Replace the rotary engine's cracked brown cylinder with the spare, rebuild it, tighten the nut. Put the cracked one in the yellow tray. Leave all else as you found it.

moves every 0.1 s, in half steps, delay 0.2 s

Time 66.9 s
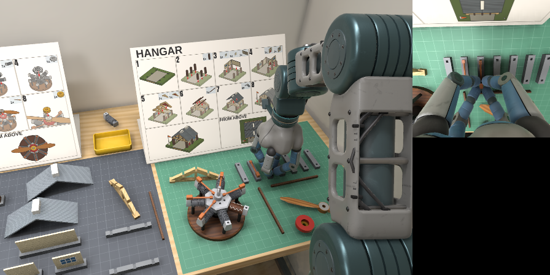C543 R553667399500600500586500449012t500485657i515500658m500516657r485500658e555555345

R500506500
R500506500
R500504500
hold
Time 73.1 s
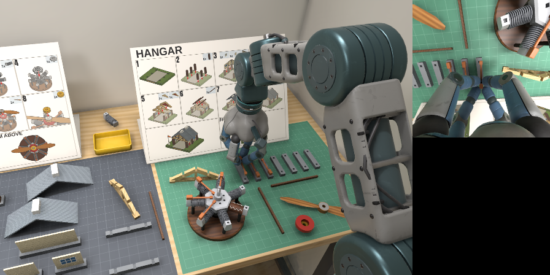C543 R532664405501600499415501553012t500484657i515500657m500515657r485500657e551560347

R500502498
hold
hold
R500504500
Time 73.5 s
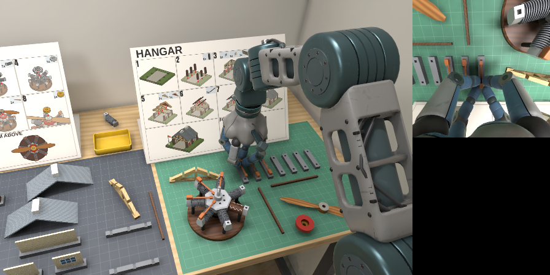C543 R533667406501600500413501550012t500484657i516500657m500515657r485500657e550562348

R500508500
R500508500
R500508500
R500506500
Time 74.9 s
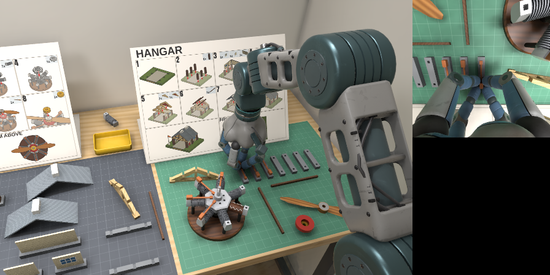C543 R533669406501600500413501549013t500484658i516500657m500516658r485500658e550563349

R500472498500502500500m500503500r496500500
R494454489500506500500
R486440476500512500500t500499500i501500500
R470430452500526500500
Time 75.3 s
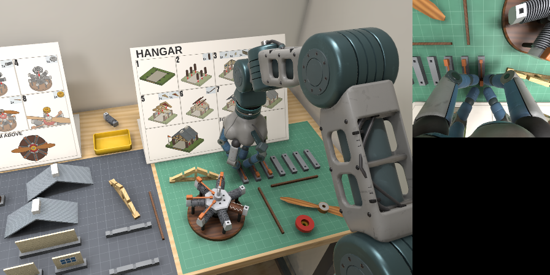C543 R533666406501600500413500550021t500480657i519500657m500520658r481500658e550562348

R456430430500538500500
R450446421500544500500
R455466424498542500500
R466492443498532500500
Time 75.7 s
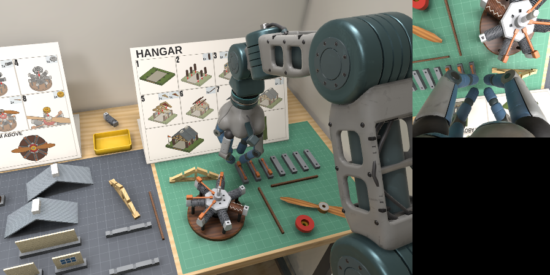C543 R527653396500600501423500564022t500479658i520500657m500520658r479500658e549552337

R478510463498520500500
R489512484498510500500
hold
hold
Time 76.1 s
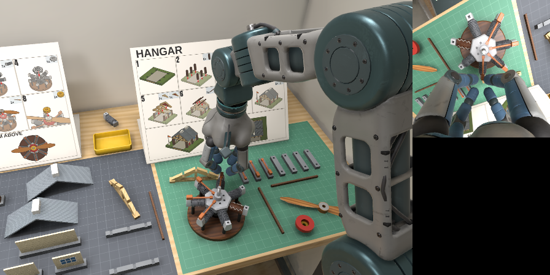C543 R519649384501600501441500581022t500479658i520500657m500520658r479500658e547547329

R500500500
hold
R500506500
R500514500
R500520500
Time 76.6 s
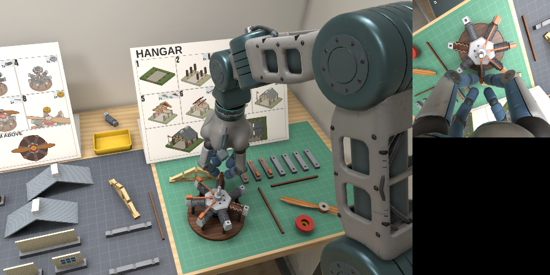C543 R519650383500600500442500582022t500479658i520500657m500520658r479500658e547547329

R500520500
R500516500t500505500i496500501m500495500r506500500
R500510500
R500504500t500505500i495500500m500495500r506500500
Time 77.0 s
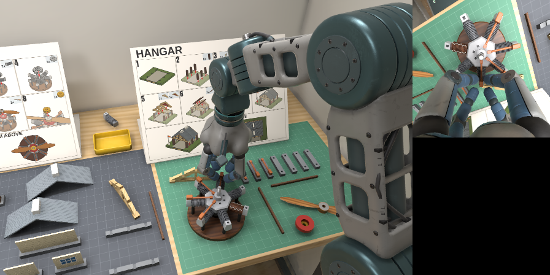C543 R519654383500600500442500581022t500479658i520500657m500520658r479500658e546548330

Rt500505500i494500500m500494500r506500500
Rt500501500i496500500m500499500r501500500
Rt500503498i495500497m500495497r505500497
Ri495500496m500494496r506500496
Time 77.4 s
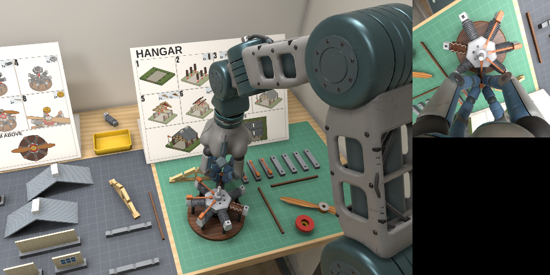C543 R519655383500600500442500581012t500485658i516500659m500516659r485500659e546548331

hold
Rm500495498
Ri495500498r505500498
R500494500
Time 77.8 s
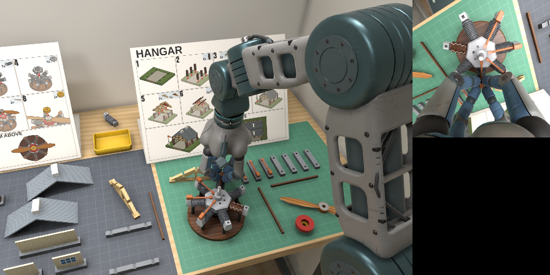C543 R519655383500600500442500581011t500485657i516500657m500515657r485500657e546548331

R500484502
R503472508
R509466517
R529478530500492500500
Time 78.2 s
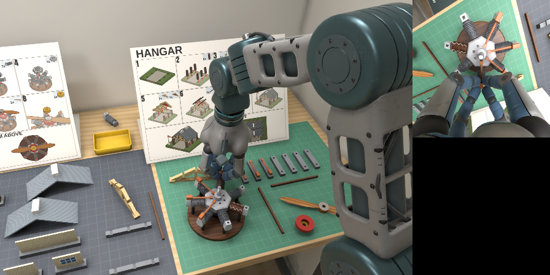C543 R519653384500600500442500581012t500485657i516500658m500515658r485500658e546548330

R551494540500482500500
R573512548500476500500
R582524555500472500500
R589532560500470500500
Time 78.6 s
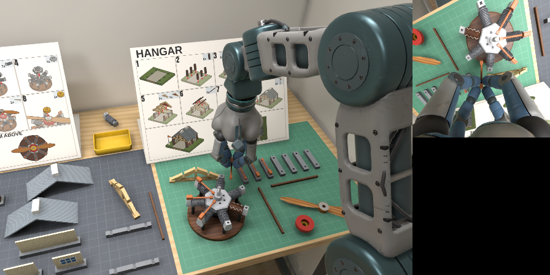C543 R527649390500600500435500576012t500485657i516500658m500515658r485500658e549548332

R590536564500470500500
R586538563502474500500
R577540558502476500500
R561538547502480500500
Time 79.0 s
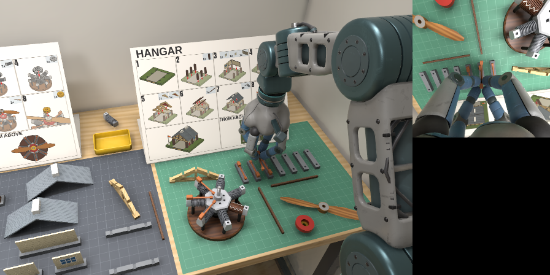C543 R545656404500600499420500560012t500485657i516500658m500515658r485500658e557554341

R546536535502484500500
R525530518
R511524506
R500512502502500500500
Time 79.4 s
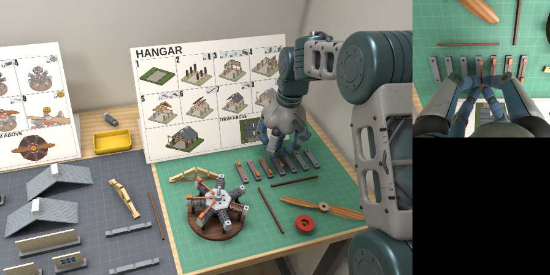C543 R557664412500600500413500549012t500485657i516500658m500515658r485500658e564563350

R500504500
hold
hold
hold
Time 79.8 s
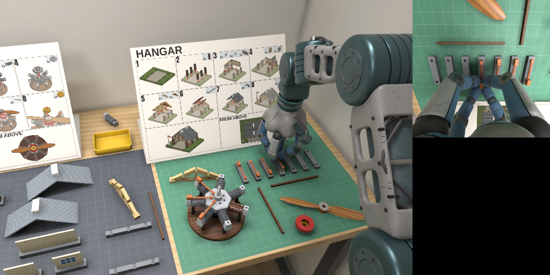C543 R558667413500600500413500549012t500485657i516500658m500515658r485500658e564564351

R498504500
R498508500500498500500
R498508502
R500506502
R500506500
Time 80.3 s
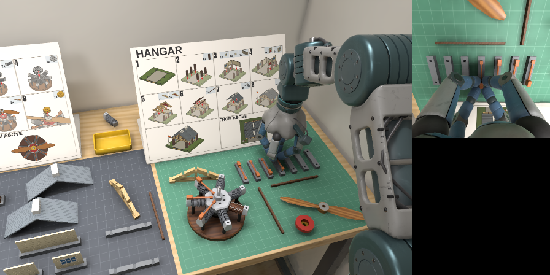C543 R558668413500600500412500548012t500485657i516500658m500515658r485500658e564565352

R500508498
R500506498
R500504500
hold
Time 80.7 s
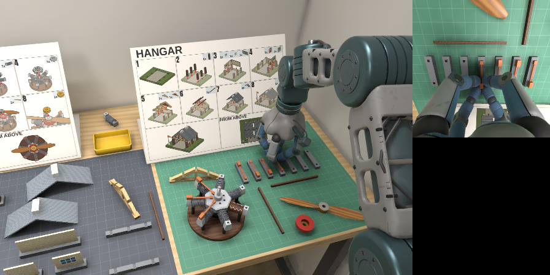C543 R558669413500600500412500548012t500485657i516500658m500515658r485500658e564565352

hold
hold
Rt500501500i498500499m500497499r503500499
R500498500t500501500i500500499m500501500r499500500
Rt500498500i502500500m500502500r498500500
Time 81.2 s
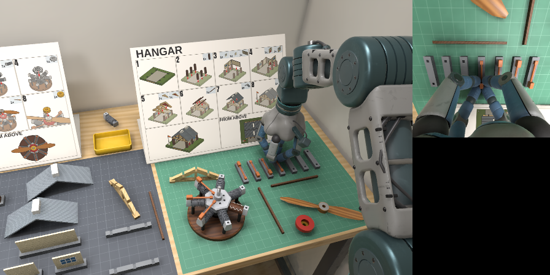C543 R558670413500600500412500548012t500485657i516500658m500515658r485500658e564566352

R500496500t500496500i504500500m500504500r496500500
R500486498t500495500i504500500m500504500r496500500
R495474495m500504500r496500500
R475468484500494500500
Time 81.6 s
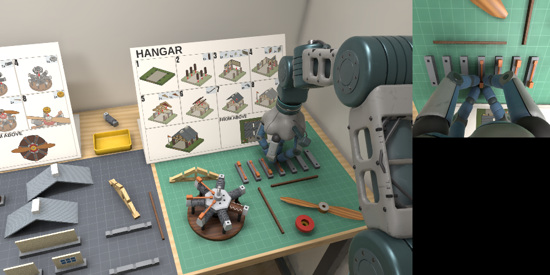C543 R558669413500600500412500548018t500482658i519500658m500518658r482500658e564565352

R450466470500488500500e483474472
R425462452498482500500
R409458440498478500500
R396458434500474500500
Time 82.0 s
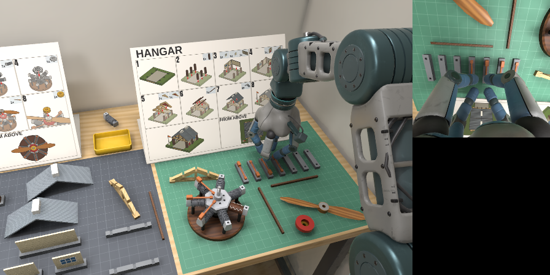C543 R550662409500600501410500543023t500479658i521500658m500521658r479500658e562561348

R391460431500474498500
R393464429498474498500m500499500
R393468431498474500500
R402474437498476500500
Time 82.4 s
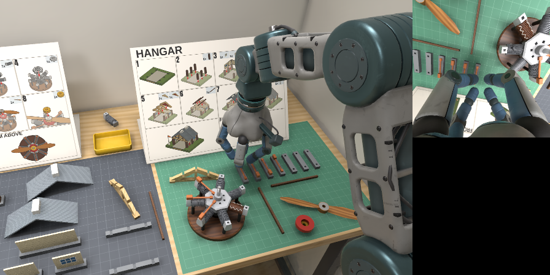C543 R529653394500600501403500525023t500479658i521500658m500521658r479500658e553553337

R416482445498480500500
R439498462498484500500
R461512476498490500500
R484512489
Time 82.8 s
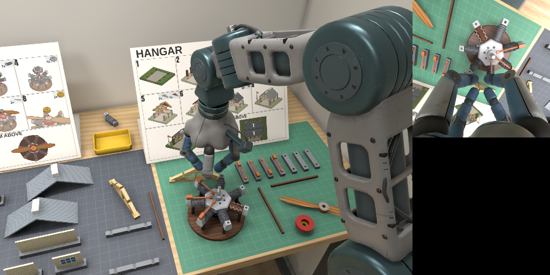C543 R509649382500600500400500509023t500479658i521500658m500521658r479500658e545548329

hold
hold
hold
R500510500
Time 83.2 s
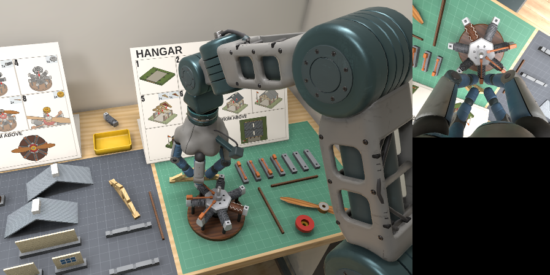C543 R506650379501600500400501506022t500479658i521500658m500521658r479500658e542549329

R500518500
R500520500
R500516500t500505500i495500500m500494500r506500500
R500512500
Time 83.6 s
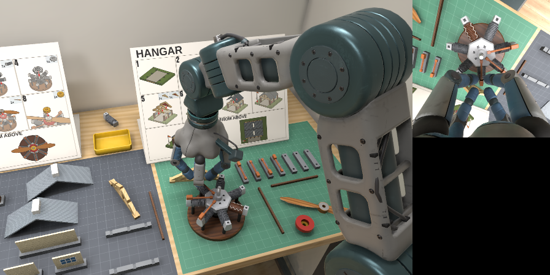C543 R506653379500600500400500506022t500479658i521500658m500521658r479500658e542549330

R500508500t500506500i495500500m500494500r506500500
Rt500506500i495500500m500494500r506500500
Rt500501500i495500500m500499499r501500499
Rt500503498i496500498m500494497r506500497
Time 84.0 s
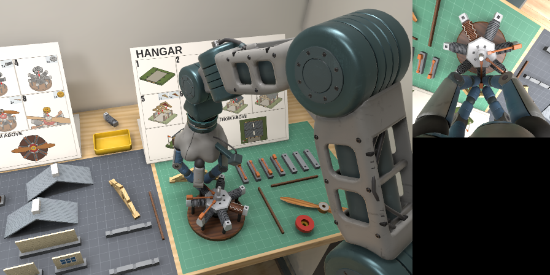C543 R506655379500600500400500506012t500484658i516500658m500516659r484500658e541550331

Rt500504497i495500497m500492496r507500496
Ri496500497m500493497
hold
Rr506500497
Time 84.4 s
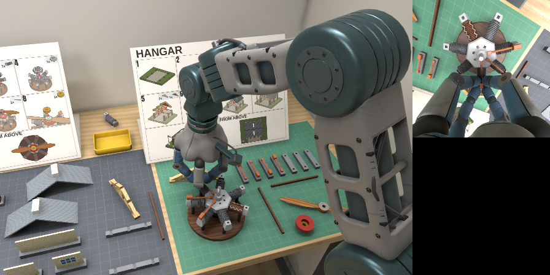C543 R506655379500600500400500506011t500485658i515500658m500515658r485500658e541550331

hold
hold
hold
hold
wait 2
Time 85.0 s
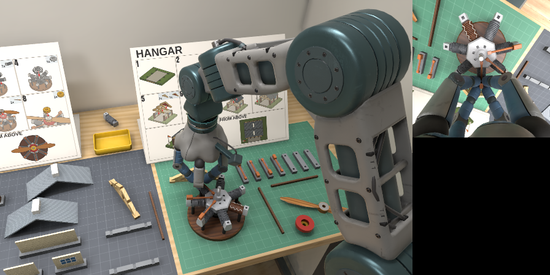C543 R506655379500600500400500506011t500485658i515500657m500515658r485500658e541550331

hold
hold
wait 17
R500492500
R498482502
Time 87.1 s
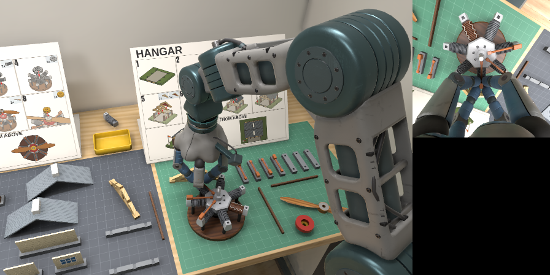C543 R506655379500600500400500506011t500485658i515500657m500515658r485500658e541550331

R495464507
R494452513
R518450521500506500500
R552458532500512500500
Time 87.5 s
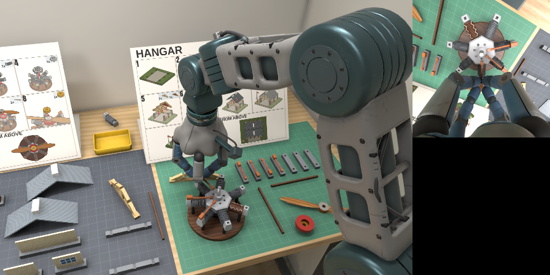C543 R505650380500600500400500506011t500485657i515500657m500515658r485500658e541549330

R587486546500516500500
R607514557500520500500
R616534562500524500500
R618538563500524500500
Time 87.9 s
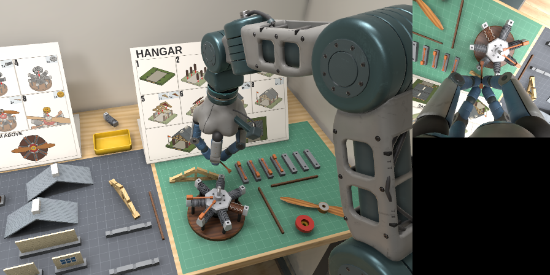C543 R518644388500600500401500515011t500485657i515500657m500515658r485500658e547548330

R616542562500522500500
R612544562500522500500
R608546561502522500500
R601546558502520500500
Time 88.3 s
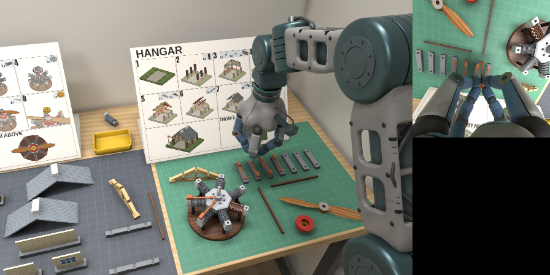C543 R542652402500600499405500532011t500485657i515500657m500515658r485500658e557553339

R585544548502518500500
R566542540502514500500
R539534524502508500500
R518526511
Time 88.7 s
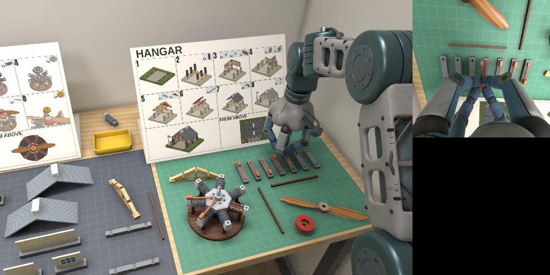C543 R563662413499600499411500545011t500485657i515500657m500515658r485500658e566562349

R505514503t500503499i495501497m500493496r505501498
hold
hold
hold
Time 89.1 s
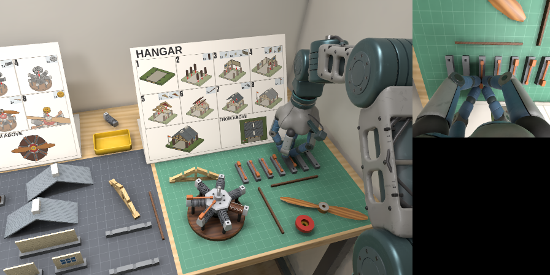C543 R566667415500600500412500547011t500485658i515500657m500515658r485500658e569566353

hold
R500504500
R500508500500498498500
R500508500
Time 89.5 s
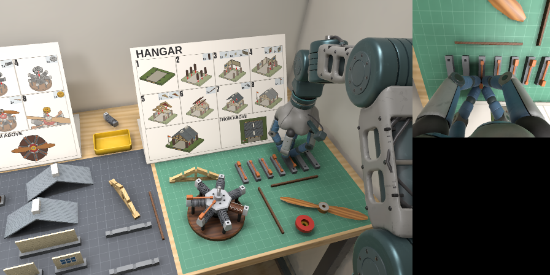C543 R566667415500600500412500547011t500485658i515500657m500515658r485500658e569566353

R498506500500498500500
R500506500
R500508500
R500506500
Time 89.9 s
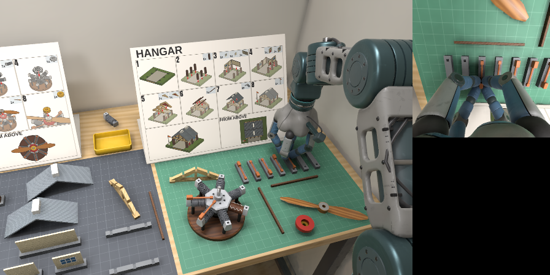C543 R566668415500600500411500546011t500485658i515500657m500515658r485500658e569567353

R500504500
hold
hold
R500500500t500502499i498500499m500497498r503500498
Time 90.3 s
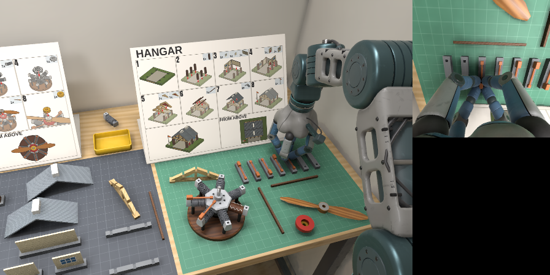C543 R566669415500600500411500546011t500485658i515500657m500515658r485500658e569568354

Rt500499500i499500500m500501500r499500500
Rt500498500i502500500m500502500r498500500
R500496500t500496500i504500500m500504500r496500500
R500488500t500494500i507500500m500505500r494500500
R495476497500498500500t500496500i504500501r496500500
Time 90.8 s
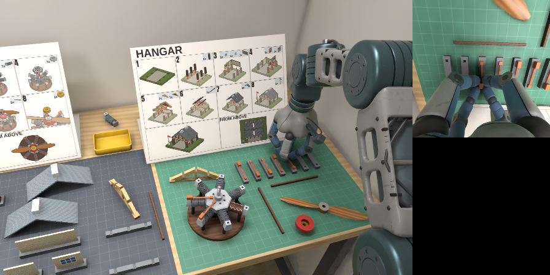C543 R566669415500600500411500546015t500483658i516500657m500517658r483500658e569568353

R477468484500488500500m500502500
R456462469500476500500r500500499
R435456452500462500500e480458457
R419452441500454500500
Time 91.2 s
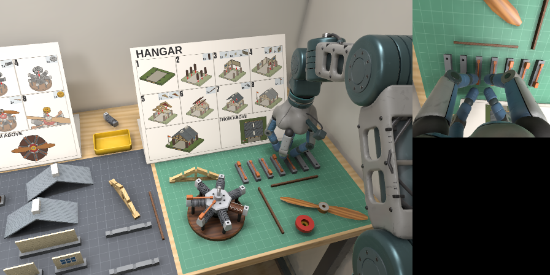C543 R563664413500600500409500540023t500479658i521500658m500521658r479500658e568565351

R411450432498448500500
R403452429498444500500
R401456428498444500500
R400458426498444500500
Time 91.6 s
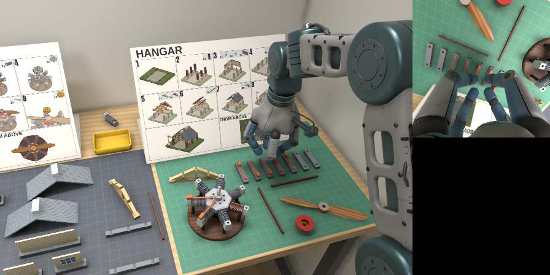C543 R546654400500600500400500507023t500479658i521500658m500521658r479500657e562555341

R398462424498442500500
R398468424498442500500
R398476426498440500500
R401484428500442500500
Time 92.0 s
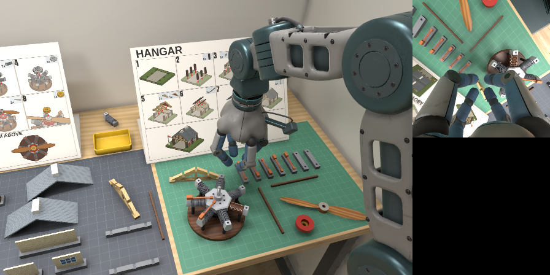C543 R524645384500600500406500465023t500479658i521500658m500521658r479500657e555548329

R410504434500450500500
R428522445498460500500
R456536467498474500500
R480538487500488500500
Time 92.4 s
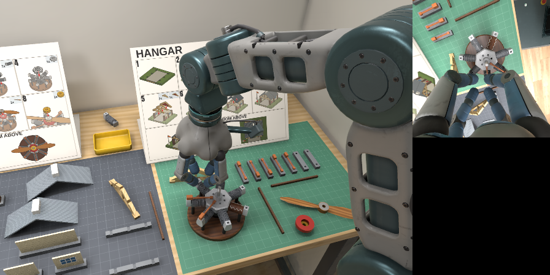C543 R504644370500600501427501432023t500479658i521500658m500521658r479500657e548545322

R495526497
hold
hold
hold
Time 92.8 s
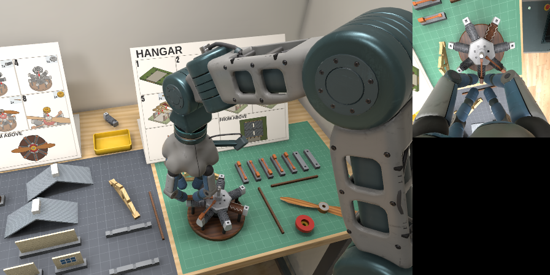C543 R500650367501600500433501425023t500479658i521500658m500521658r479500657e543547323

R500510500
R502518500
R502520500
R500518500t500506500i494500500m500494500r505500501
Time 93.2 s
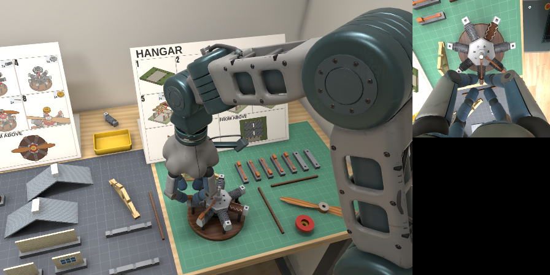C543 R500652367501600500433501426023t500479658i521500658m500521658r479500657e543547323

R500514500r505500501
R500508500t500506500i494500500m500494500r505500500
Rt500506499i494500499m500494499r506500499
Rt500501499i494500499m500499499r502500499
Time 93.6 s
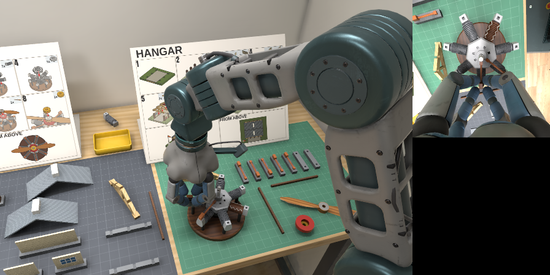C543 R500655367501600500433501426014t500484658i516500658m500516658r483500658e541548324

Rt500503499i496500498m500495498r505500498
Rt500504498i495500497m500493497r506500497
hold
Rm500494497
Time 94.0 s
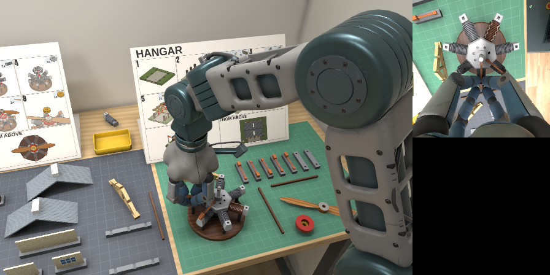C543 R501655367501600500433501426012t500485658i514500658m500515658r484500658e541548324

hold
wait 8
R500492500
R498482498
R490466500
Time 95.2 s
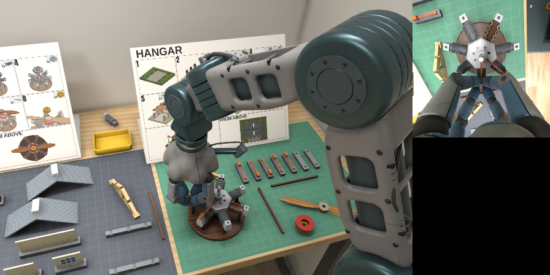C543 R501655367501600500433501426011t500485658i514500658m500515658r484500658e541548324

R486452500
R499432506500504500500
R523426516498512500500
R562450540498530500500
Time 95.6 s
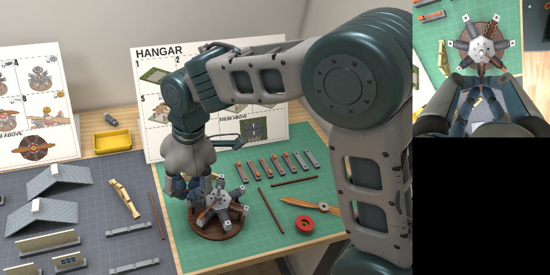C543 R499648367500600500433501426011t500485658i514500658m500515658r484500658e542546322

R594484563500546500500
R612510572500554500500
R614524572500556500500
R610532573500554498500
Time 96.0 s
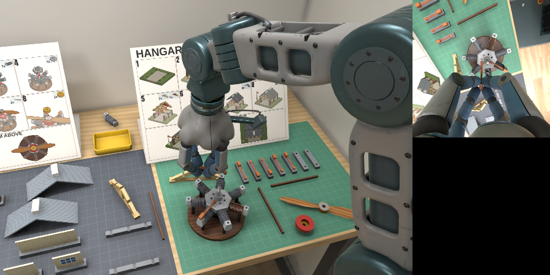C543 R510638374500600500420500440011t500485658i514500658m500515658r484500658e550544321

R608536573500554498500
R607540571502552500500
R607542569502552500500
R605544567502552500500
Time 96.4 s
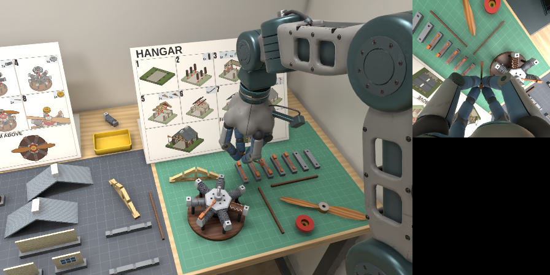C543 R533644390500600499403500477011t500485658i514500658m500515658r484500658e557548330

R603546568502552498500
R598548567502550498500
R590548562502546500500
R574546552502538500500
